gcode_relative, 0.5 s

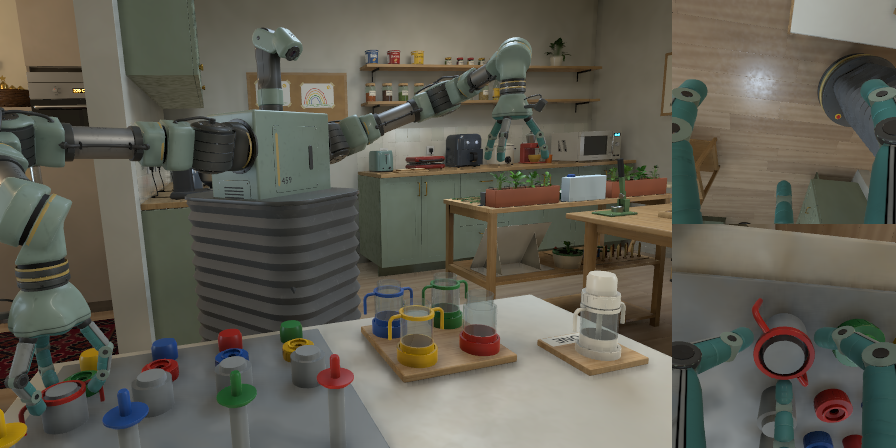R 202 -623 60, 0 0 -100, -46 89 0, 63, tips 0 -40 146, 34 20 146, -34 20 147. L 526 338 337, 0 0 -100, 0 -100 0, 142, tips 0 82 147, 71 -41 147, -71 -41 147. Base. Camera 858 -842 373, -60 78 -17, 80 60 -4

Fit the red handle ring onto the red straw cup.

T1 G91 G1 X0.0 Y0.0 Z0.0 A0.0 B0.0 C0.0 S40.1
T1 M100 (thumb) 0.0 9.2 -1.1
T1 M100 (index) -10.1 -6.2 -2.2
T1 M100 (middle) 11.1 -6.7 -2.2
